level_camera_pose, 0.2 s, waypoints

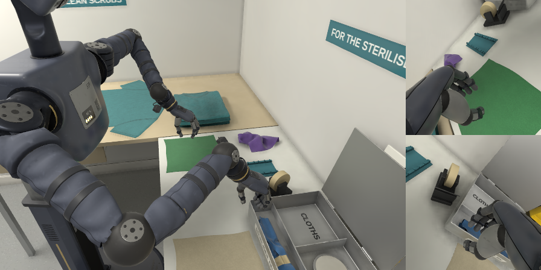R 141 636 583, -6 100 0, 98 6 18, 26, tips 15 26 124, 22 67 126, 4 66 126, -13 66 122, -28 68 110. L -77 651 973, 4 100 -2, -99 4 14, 35, tips 15 -22 125, 21 -71 126, 4 -72 126, -13 -72 122, -28 -74 110. Base. Camera 1611, -1 56 83, 100 1 0
R535659396494600500598506518026t500500500i500500500m500500500r500500500l500500500 L481663493504600498401504514035t500500500i500500500m500500500r500500500l500500500 B500500500

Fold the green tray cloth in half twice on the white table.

R528659406495600502598505519035t500496500i499504499m500506499r500506500l501507499 L481664498503600497401503512035i500500499l500501500
